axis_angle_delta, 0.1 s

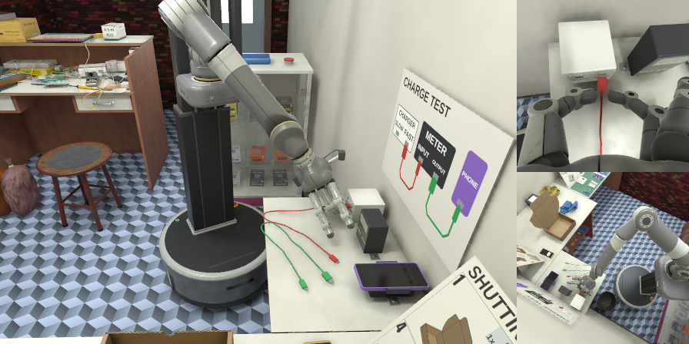R 680 167 43, 39 48 -78, 82 -57 5, 14, tips 0 -20 158, 30 123 158, 0 18 160, -30 122 159. Base. Camera 1293 -398 644, -77 37 -52, 44 90 0

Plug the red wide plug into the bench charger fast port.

position: -0.1 0.0 -0.1; rotation: -0.52 0.82 0.25 0.1; gripper: 1.5; thumb: 0.0 0.0 0.0; index: 0.0 0.1 -0.1; middle: 0.0 0.0 0.0; ring: 0.0 0.2 -0.2
